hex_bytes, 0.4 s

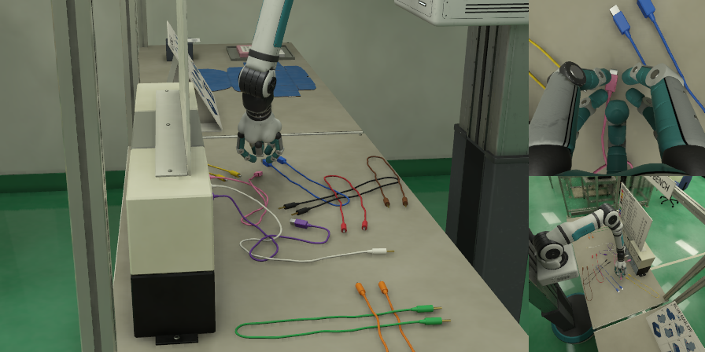R -5 656 1904, 4 88 47, 53 38 -76, 28, tips 0 -25 147, 23 -8 147, 12 16 147, 13 -17 93, -19 -6 145. Base. Camera 716, 0 35 94, 100 0 0

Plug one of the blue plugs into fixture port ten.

7B67E27C78377B874ED36800800800800800800800800800800800800800800800800800800
